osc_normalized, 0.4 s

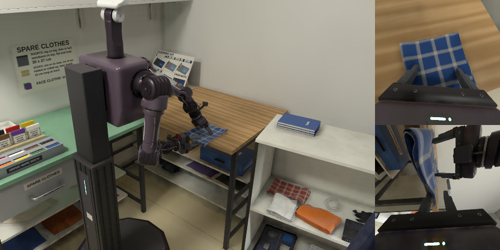R 483 -125 815, 94 -33 -3, 3 -2 100, 30. L 613 -78 819, 53 -18 -83, -33 -94 0, 96. Base. Camera -735 -1106 1661, 68 59 -43, 67 -75 2

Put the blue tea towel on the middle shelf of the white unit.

[-0.003, 0.003, -0.053, 0.000, 0.000, 0.000, 1.00, 0.000, 0.000, 0.000, 0.000, 0.000, 0.000, -0.74, 0.000, 0.000, 0.000]
